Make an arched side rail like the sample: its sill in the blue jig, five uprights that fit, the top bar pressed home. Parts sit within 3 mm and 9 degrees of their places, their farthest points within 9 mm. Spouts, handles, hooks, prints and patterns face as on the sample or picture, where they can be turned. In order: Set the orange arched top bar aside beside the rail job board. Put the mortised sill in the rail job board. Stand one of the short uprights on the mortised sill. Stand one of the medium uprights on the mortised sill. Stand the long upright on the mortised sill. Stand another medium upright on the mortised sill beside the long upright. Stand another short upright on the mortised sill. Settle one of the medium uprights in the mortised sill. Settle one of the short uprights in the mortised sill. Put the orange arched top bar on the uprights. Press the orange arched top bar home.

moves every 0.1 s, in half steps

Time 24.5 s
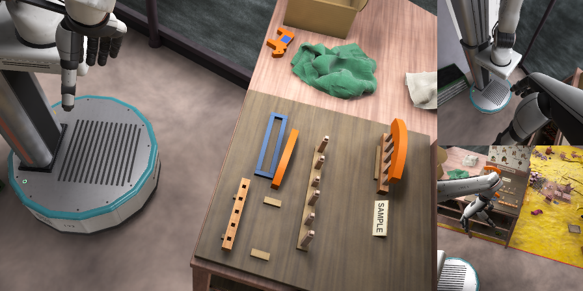C557 R437649382475593474494526596136t521485675i530648677m506649678r482650673l460647646e403564451

R499498502
Ri499500500m500498500
Ri497500500m500473498r500485502l500497502
R500500500i494500500m501437479r501441491l502469509
Ri493500499m502423446r502416458l509424494
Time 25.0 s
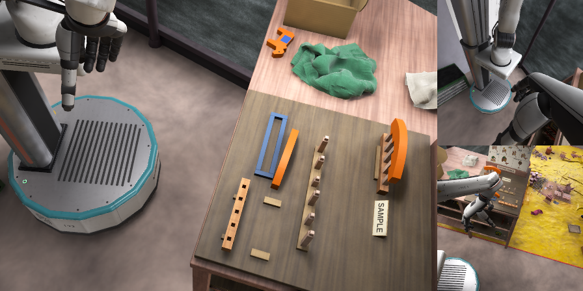C557 R437649382475593474494526596118t521485675i525648677m506600666r483608670l462626654e403564451

Rm503445439r503430424l510414454
Rm502477457r502468435l506445436
Rm501495483r501494470l501486451
Rm500498491r501500496l501501482
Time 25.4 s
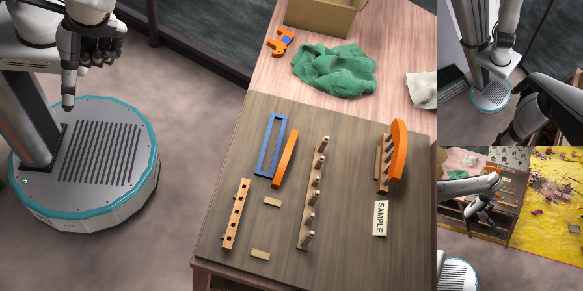C557 R437649382475593474494526596096t521484675i522643678m509562611r485556599l469555591e403564450

Ri499501500m500500493r501501496l501502491
Rt500506501i500496500
R503500503t500511501i500490500
Rt500513501i500488500
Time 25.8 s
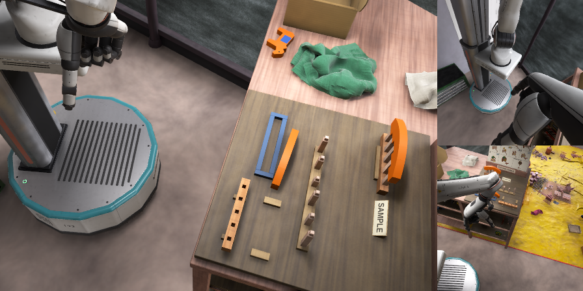C557 R438649382475593474494526596084t522493676i522635678m509562605r486557594l470556585e403564450

Rt500513500i500489500
R500498500t500512500i500488500
Rt500512500i500488500
Rt500513500i500489500
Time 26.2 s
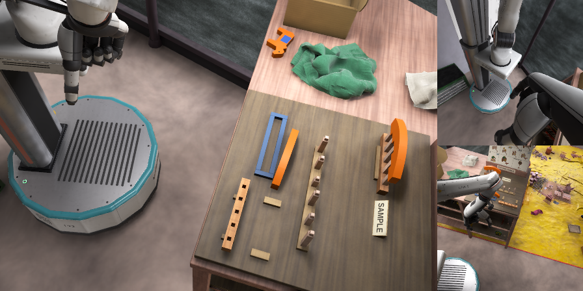C557 R438649382475593474494526596061t522508677i522620678m509562605r486557594l470556585e403564450

R499500502t500512500i500488495
Rt500510499i500488488
Rt500509494i501488481
Rt500510487i502490484
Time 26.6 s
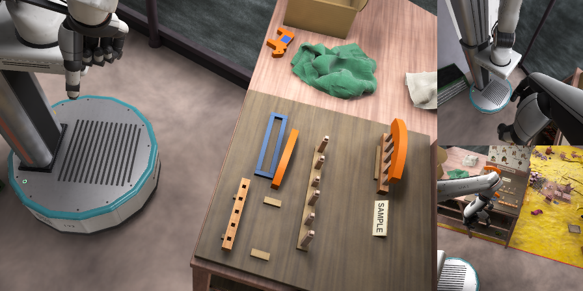C557 R438649382475593474494526596038t522523673i522603662m509562605r486557594l470556585e403564450

R501500503t501508484i502490491
R509502504499502497500t500503491i501497497
R518506505500502496500t501506490i500496499
R525508507500502494500t501510494
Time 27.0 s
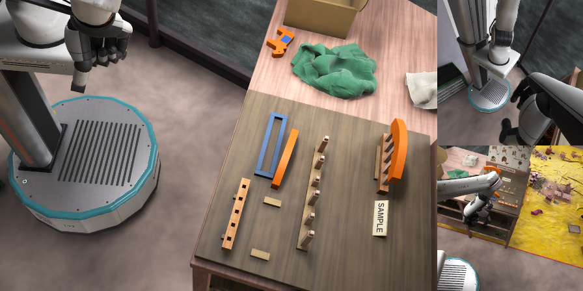C557 R441650383477594474495526596026t523532658i524596656m509562605r486557594l470556585e403565450

R533510508499504491500t500503500i501496499r500500499
R541512511500506489500t499496502i500499500
R548516514499508485500t500500498i500499500
R558518516500508483500
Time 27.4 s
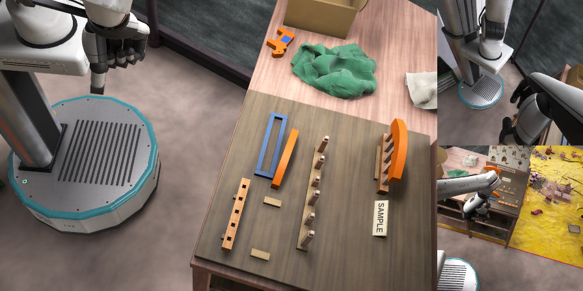C557 R451653385484595474502527596023t523533656i524595656m509562605r486557594l470556584e404565450

R565516516498508482500t501504497
R573516517499510480500t501504499
R578516521500512478500t501508498i501494498m500500498r499500498l500500498
R584516521500512477500t501500500i500500501m500500499r500500499l500500499
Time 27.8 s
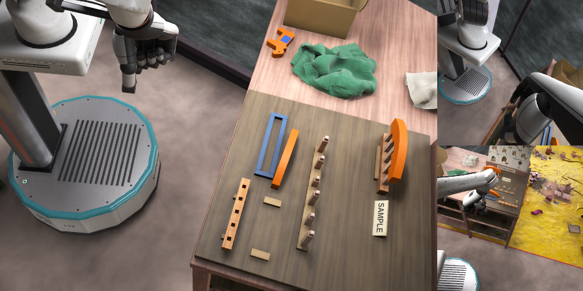C557 R468657389494597475514526596015t524540654i525592655m509562604r486557592l470556583e407565449

R590516522499514476500t500501500i500498500m500500501r500500501l501500500
R597514522499516474500t500498501i499503501l500500501
R600512523500516472500l500500501
R603508522501518470500
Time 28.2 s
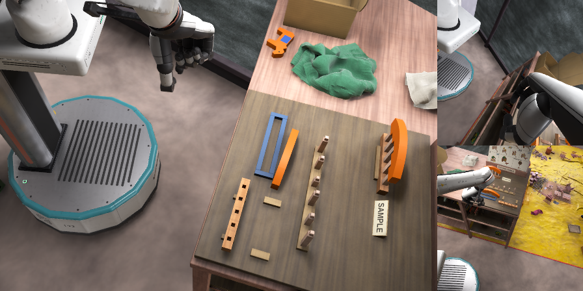C557 R490660393508596474529522593017t524539654i524594657m509562605r486557594l469556584e410566449

R605504523500520472500
R605502521498520471500
R608500520499522470500
R604498518501524470500
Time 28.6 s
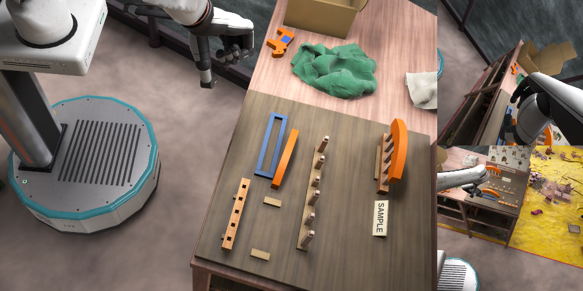C557 R514661397522593472548515587018t524539654i524595657m509562605r486557594l469556584e413567449

R603496516501524470500
R599494514501526470500
R596492513500528472500
R590490511499528474500
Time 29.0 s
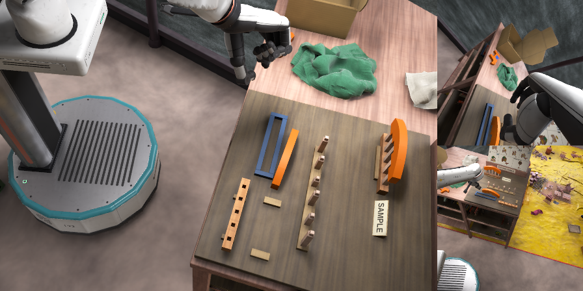C557 R537660399532589467566504575018t524539654i524595657m509562605r486557594l469556584e417568450

R584490509499528474500
R580492505501530475500
R571492504500532477500
R562492500500532478500
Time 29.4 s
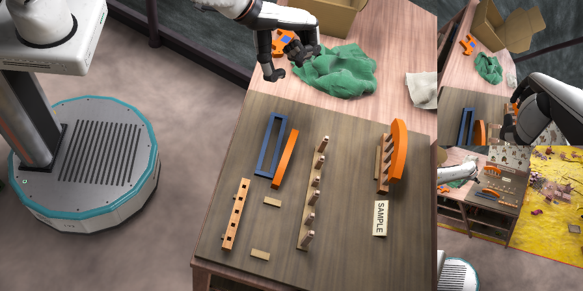C557 R554659399537584460581492558018t524539654i524595657m509562605r486557594l469556584e421569451

R554494499501532481500
R546498498500532483500
R539500498499532485500
R530502499501532487500
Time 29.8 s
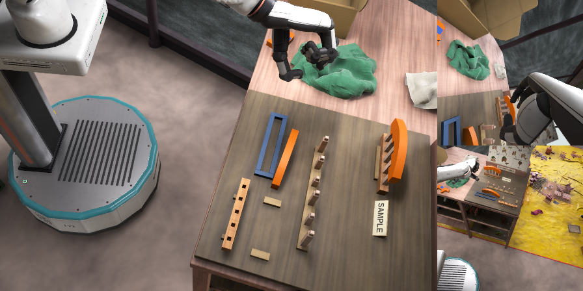C557 R564659398535581452591482537018t524539654i524595657m509562605r486557594l469556584e425571453

R522504498500534489500
R516506498499532491500
R509508499500532494500
R504508500500530494500
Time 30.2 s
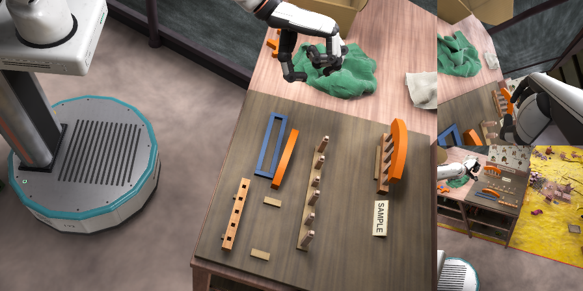C557 R566662397527580446596477514018t524539654i524595657m509562605r486557594l469556584e429572455

R499510502500530496500
R493512502501530498500
R488516504500528500500
R483516504500526500500
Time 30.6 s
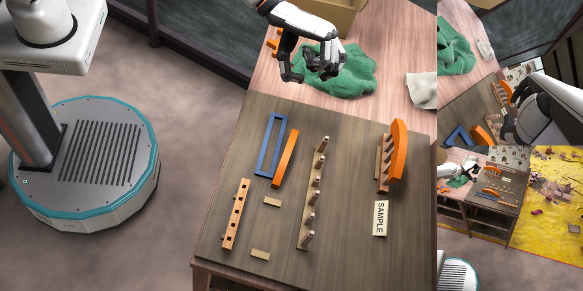C557 R565665398516580442597475493018t524539654i524595657m509562605r486557594l469556584e432573458

R481516506500524500500
R480516507499522502500
R478518507499522502500
R478516507501520503500
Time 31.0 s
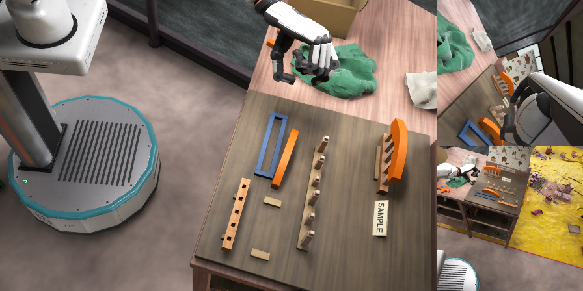C557 R560669399506580441594476476018t524539654i524595657m509562605r486557594l469556584e434574460

R478514507501518503500
R480512507501514503500
R482510508499512504500
R483508506499512504500
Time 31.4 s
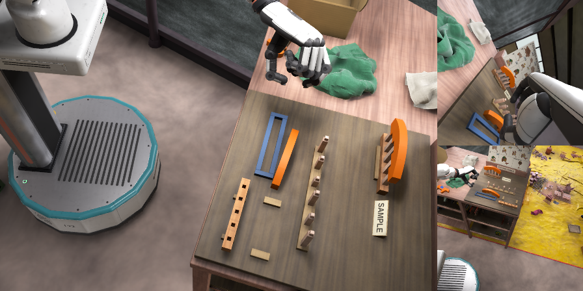C557 R556672400498581441591477467018t524539654i524595657m509562605r486557594l469556584e435575462

R487506506501510503500
R490504505502508501500
R490502503
R493502502499502502500
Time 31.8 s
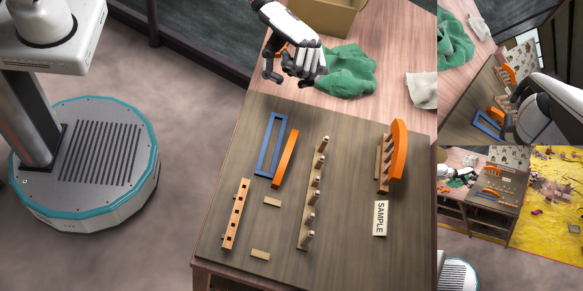C557 R554673401495581442590478462018t524539654i524595657m509562605r486557594l469556584e436575462

hold
hold
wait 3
R496498499
R496496499
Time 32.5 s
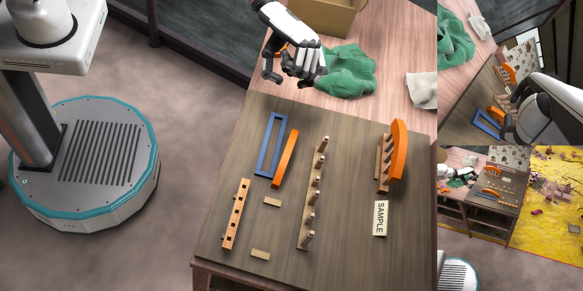C557 R554673401494581441590479462018t524539654i524595657m509562605r486557594l469556584e436575463

hold
hold
hold
B501495500
B502483500
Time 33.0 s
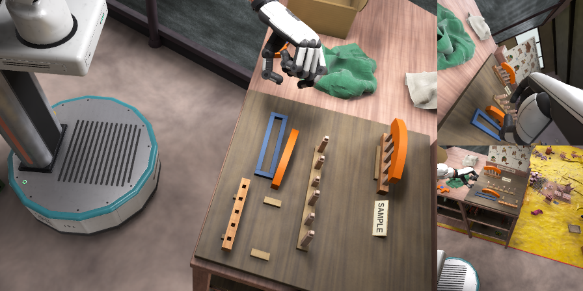C557 R554673400494581441590478462018t524539654i524595657m509562605r486557594l469556584e436575462

B503467501
B505453501
B506447501
B505448501
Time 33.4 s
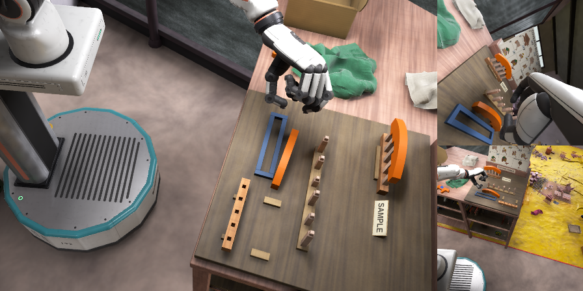C557 R555673380494581441590479462018t524539654i524595657m509562605r486557594l469556584e437575444

B504457501
R496496505 B503470501
B502487500
hold
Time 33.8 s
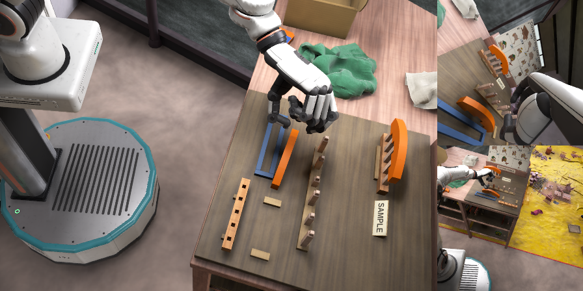C557 R555673369495581442590479462018t524539654i524595657m509562605r486557594l469556584e437575430

hold
hold
hold
hold
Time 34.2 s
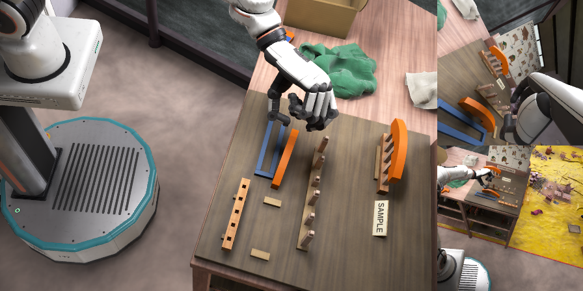C557 R555673370495581441590479462018t524539654i524595657m509562605r486557594l469556584e437575431

hold
hold
R496506499t500501500i500499500
R496516494
R494532489
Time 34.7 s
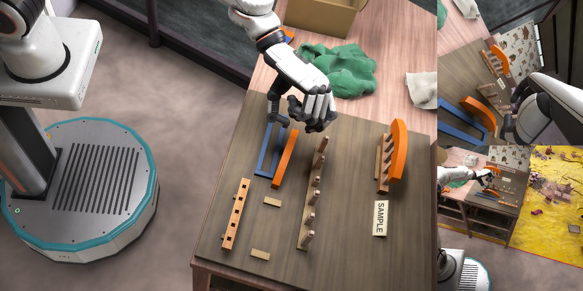C557 R555675370495581441590479462017t524539654i524594657m509562605r486557594l469556584e438575431

R492544486
R491550484
R492550486499498497500
R494538489
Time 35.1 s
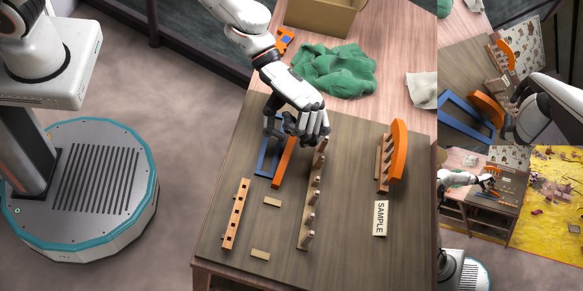C557 R553685367495581441590478463017t524539654i524594657m509562605r486557594l469556584e441578429

R494522493
R497506497
hold
R498498499
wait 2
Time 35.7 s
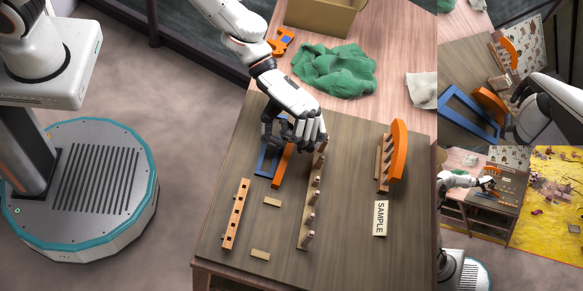C557 R553689366496581441590478463017t524539654i524594657m509562605r486557594l469556584e443579428

R497506501
R497514501
R498524499
R498528499t500502500i500497500
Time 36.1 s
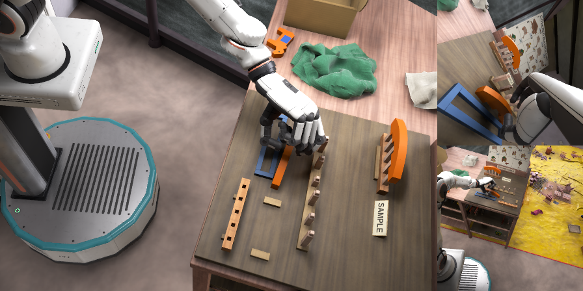C557 R553692366496581441590478463017t524539654i524594657m509562605r486557594l469556584e444580428

R498526499t500504500i500495500
R497516501500500500500
R497508501t500503500i501495500
Rt500502500i501495500
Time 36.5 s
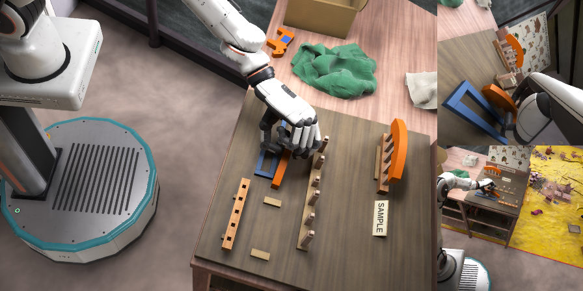C557 R553696366495581441590478463010t524543655i525589657m509561605r486557594l469556584e446582427

Rt500502500i501494500
Rt500503500i500494500
Rt500503500i500494500
Rt500504500i500494499
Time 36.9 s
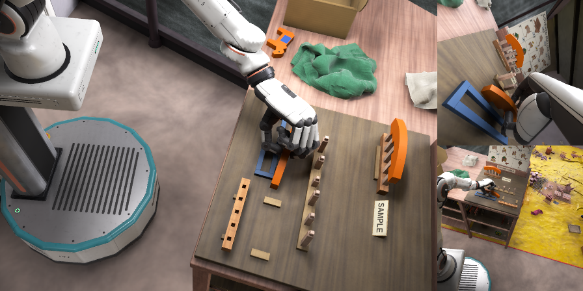C557 R553696366495581441590478463004t524546655i525583658m509561605r486557594l469556584e446582427

Rt500500499i500498498
Rt501503498i501495497m500500498r500500497l501500498
Rt501507497i501493496m500500495r500500496l501501496
Rt501509496i501492496r500500496
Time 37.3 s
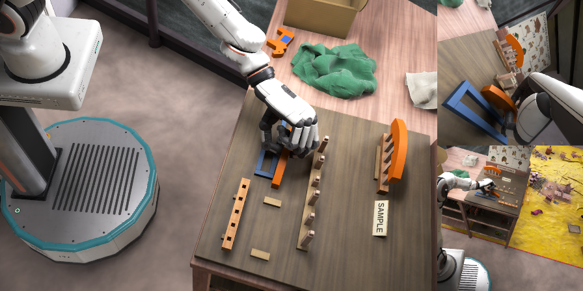C557 R553696366495581441590478463003t524547654i526581656m509562602r486557591l470556582e446582427

Rt501510497i502491497m500500495r500500496l501501496
R500488500m500500496r500500496l501501497
R501478503m500500496r500500496l500501497
R513468518501498503500m500500496r499501496l500501497
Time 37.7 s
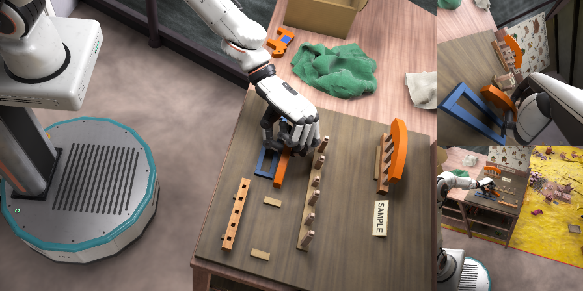C557 R553694366495581441590478463002t524547655i526581657m509562596r486557586l470558578e445581428

R528462534503496508500i501492495m500500496r499501496l500501497
R548460555505494510500m500500496r500501496l500501497
R560466572506492513500m500500496r500501496l500501497
R566476579506490513500
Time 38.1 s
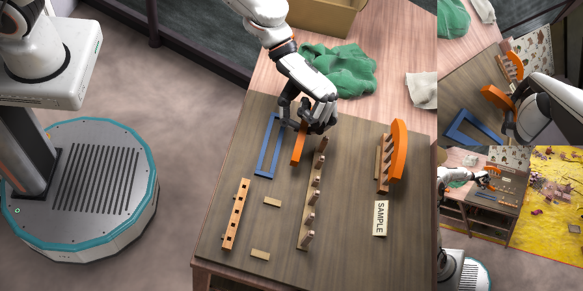C557 R564686379491582444594487467002t524547655i526581657m509562591r486558581l469559574e447582431

R560488572506492511500m500502498r499502498l500500498
R546510554505494508500
R528530534504494506500
R511534515m500501499r500502499
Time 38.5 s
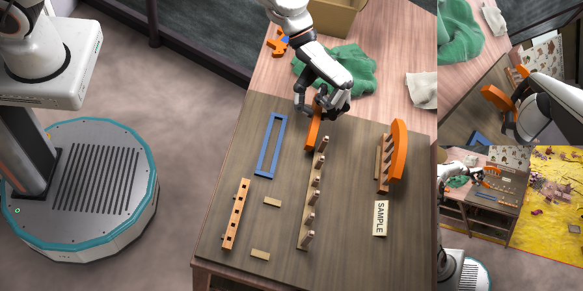C557 R573690390488583446595495471003t524547655i526581657m509564590r486560580l469559572e455589435

R501524503
R496512499
hold
hold
